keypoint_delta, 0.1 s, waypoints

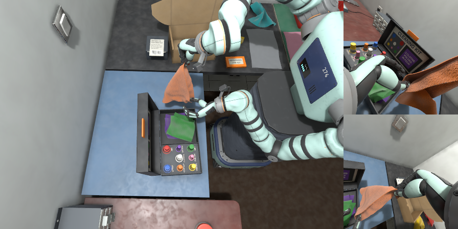R 56 508 404, 0 100 0, -68 0 74, 0, tips 14 36 105, 18 42 106, 4 38 106. L 79 691 338, -76 31 57, 50 -29 82, 24, tips 13 -21 105, 18 -58 106, 3 -58 105. Base. Camera 870, 2 92 39, 100 -2 0

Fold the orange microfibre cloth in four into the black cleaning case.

R500500500t502527488i498481491m500492495 L500499501498504494502500501t500497500i500503500m500502500 B500500500
